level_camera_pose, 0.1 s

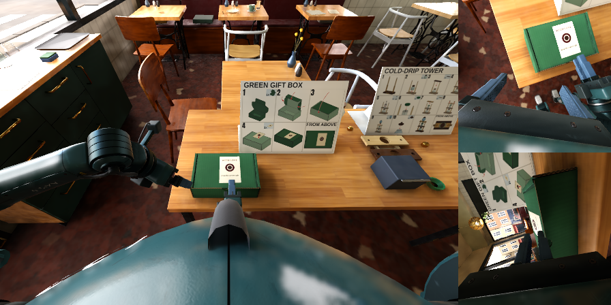R 9 520 294, -1 25 97, 0 97 -25, 14. L -161 423 273, 19 92 35, 87 1 -49, 108. Base. Head 0 50. Camera 618, 0 77 64, 100 0 0
R502630324499525597500597475014 L460606318519592535587501451108 B500500500 E500500

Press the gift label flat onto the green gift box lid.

R502630322499525597500597475014
